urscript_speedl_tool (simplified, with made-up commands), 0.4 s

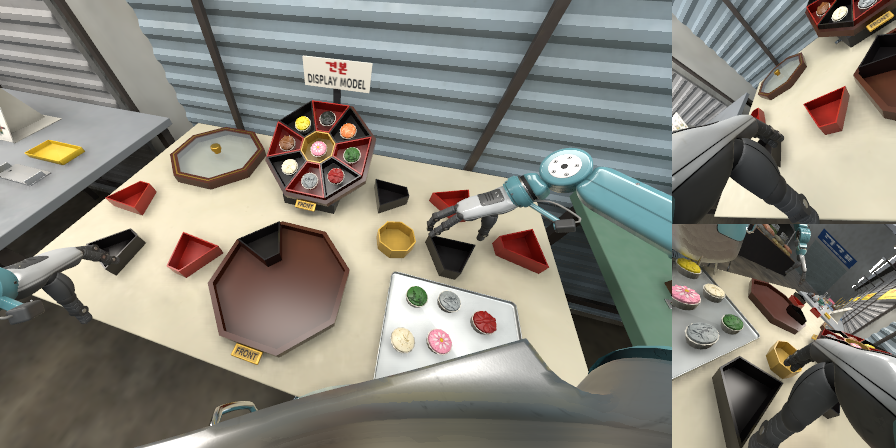R 289 460 322, -7 100 0, -99 -7 10, 96, tips 15 -13 123, 21 104 125, 4 106 125. L -459 433 179, 0 100 0, 17 0 -99, 96, tips 15 12 123, 21 -106 124, 4 -106 125. Base. Head -13 53. Camera 534, 0 79 61, 100 0 0

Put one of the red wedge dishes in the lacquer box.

right: speedl(in_tool([-0.019, -0.240, -0.006, 0.08, -0.01, 0.09]), a=5)
right: rq_move(0)
right: set_thumb([0.000, 0.000, 0.000])
right: set_index([0.000, 0.000, 0.000])
right: set_middle([0.000, 0.000, 0.000])
left: speedl(in_tool([0.000, 0.000, 0.000, 0.00, 0.00, 0.00]), a=5)
left: rq_move(0)
left: set_thumb([0.000, 0.000, 0.000])
left: set_index([0.000, 0.000, 0.000])
left: set_middle([0.000, 0.000, 0.000])
set_base([0.000, 0.000, 0.000])
set_head([0.00, 0.00])
